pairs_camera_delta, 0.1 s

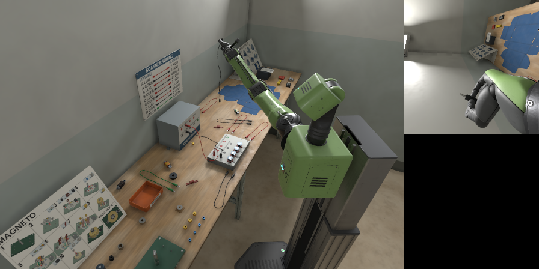R 112 -588 1613, -63 -68 38, 51 1 86, 0, tips 18 36 106, 19 56 107, 6 45 63, -10 43 56. Base. Camera 1059, -1 -79 -61

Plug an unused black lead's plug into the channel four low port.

position x=+2 y=+2 z=+6 rotation rx=-0.2 ry=-0.3 rz=+0.3 grip=+1 thumb thumb_x=+1 thumb_y=+8 thumb_z=-3 index index_x=+2 index_y=-9 index_z=-5 middle middle_x=+0 middle_y=+0 middle_z=-1 ring ring_x=+0 ring_y=+0 ring_z=-1
